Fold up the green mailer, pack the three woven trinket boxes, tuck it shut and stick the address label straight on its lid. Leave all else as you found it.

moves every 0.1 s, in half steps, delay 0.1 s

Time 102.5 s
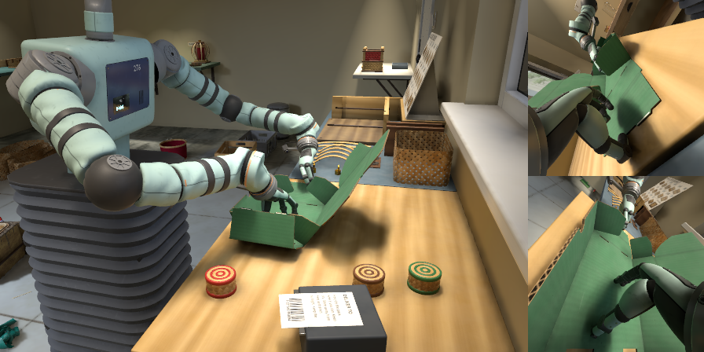C520 R505614479503600502569497572078t511491604i517579607m502585605e438559410 L532616542522593471520524595030t511490591i513431592m505463562e469571613

Rt502509503i501502500 L497494497496500501500
Rt502507502i501503499m501499501 L497490497492500502500
Rt502506502i500503499m501500501 L497486497487500504500
Rt502510503i500500499m501498501 L498482494482500504500t502498499
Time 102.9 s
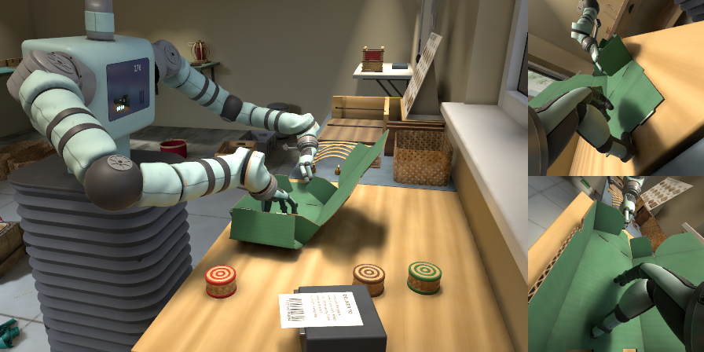C520 R505614479503600502569497572079t511491604i517580607m503585604e438559410 L531615542521593469520527594032t516491591i513431592m505463562e469571614

Rt502512503i500499500 L498480494482498504500t501497499e496504501
L496478493483498505500t500496499
Rt502511503 L495478491483500505500t499496498
Ri500501500 L495474483490502507500t499495498
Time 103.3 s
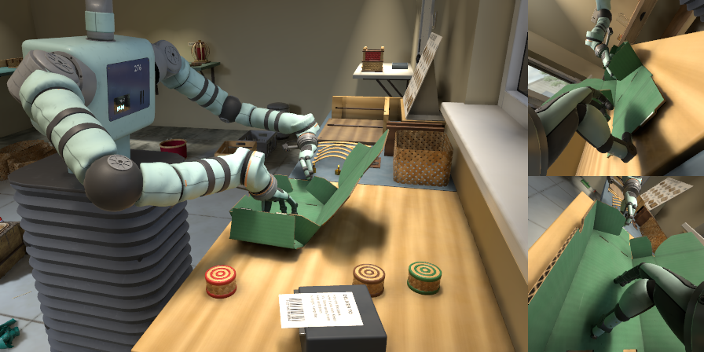C520 R505614479503600502569497572078t511491604i517579607m502584604e438559410 L531611542518589458519539590032t516492592i513431592m505463562e467572614

Rt502510502 L493470477497504511500t499495498
L490472469503508516500t499495498
Rt502509502 L490476463504510520500t499495498
Rt502508502i501501499m502499501 L489482459509510520500
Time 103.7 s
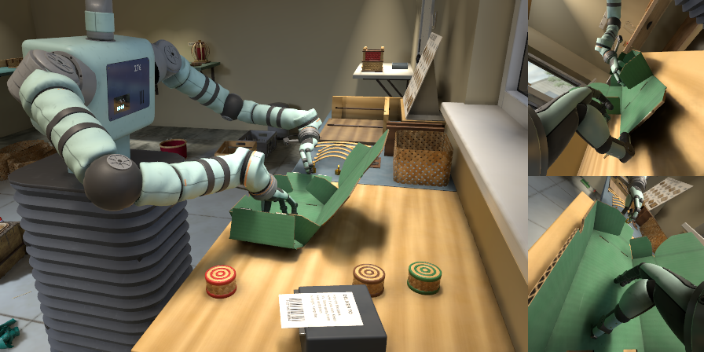C520 R505614479503600502569497572079t511491604i517580607m502584604e438559410 L530605539510589455519542589031t514491591i513431592m505463562e470569614

Rt502507502i501502499 L489488459514508517500
Rt502506502i501503499m502500501 L493498471510504512500
Rt502505502i501504499 L498506486502502506500t499501500
Rt502504501 L500508494t499503501
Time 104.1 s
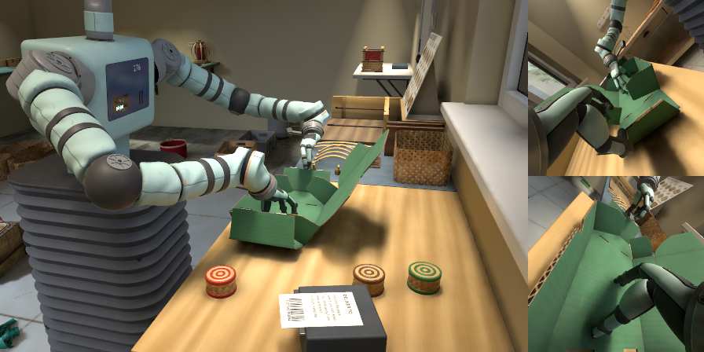C520 R505614479502600502569497572078t511491604i517580607m502585604e438559410 L528601534497593463519537591025t514485589i513431592m505463562e477564610

Rt502505502i501503499 Lt499504501
Rt502508502i501501500m501498501 Lt499505501
Rm501499501 Lt499505501
Rm501498501
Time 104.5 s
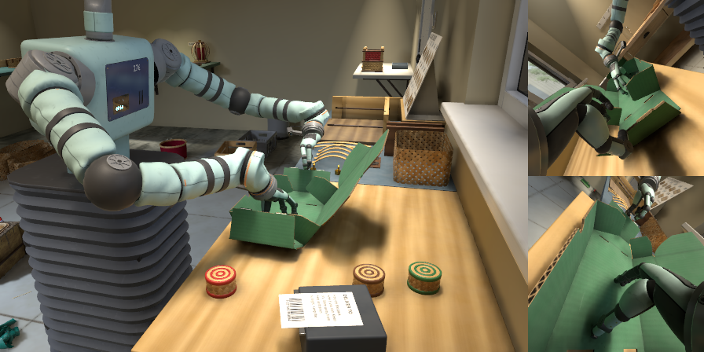C520 R505614479503600502569497572079t511491604i517581607m502585604e438559410 L528600534496593463519537591027t513487590i513431592m505463562e477564610

Rt502509503i500499500 L499510492t499500501i500502500
L490510476503502503500t500497500
L480508456506502506500t500493499i501507498m500500499
Rt502508502i501500500 L477514447500500506500t501487498i502513496m500500497
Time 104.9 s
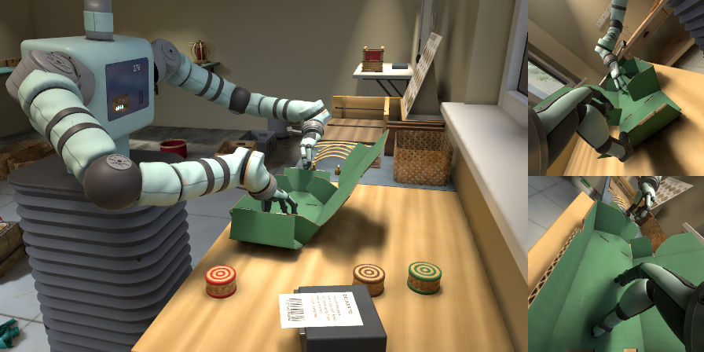C520 R505614479503600502569497572078t510492604i517581606m502585604e438559410 L527600532496593464519536592028t512489590i513432592m505463562e477564610

Rt502507502i501500500m502499501 L479520446489500506500t503485497i503516495
Rt502505502i501501500 L481524454482502504500i502511497m500500497
Rt502504501i500502499 L483524459478500505500t500511502i499492503m500500502
Rm501500501 L485532467477500505500t500516504m500500502
